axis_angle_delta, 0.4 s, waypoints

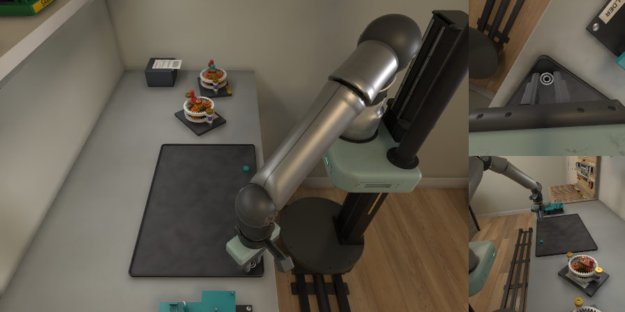R 399 463 18, 0 0 -100, 76 65 0, 21. Base. Camera 441 762 662, 0 -71 -71, -100 0 1

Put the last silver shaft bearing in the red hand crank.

position: 0.0 -0.2 2.0; gripper: 1.0
base: 0.0 0.0 0.0
